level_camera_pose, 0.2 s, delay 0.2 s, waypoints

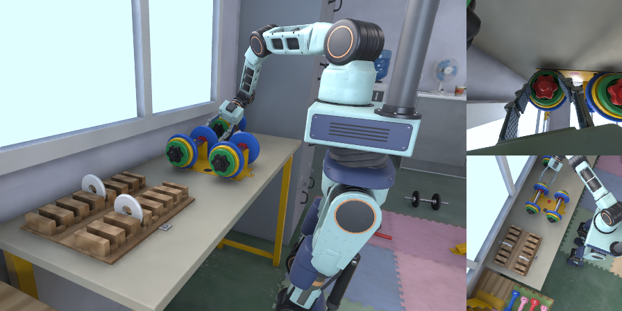R -73 307 1171, -50 56 -66, 87 33 -38, 70. Base. Camera 377, 2 31 95, 100 -5 0
R482577543450556434587533462070 B500500500

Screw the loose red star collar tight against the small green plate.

R487567545453562438588532465087
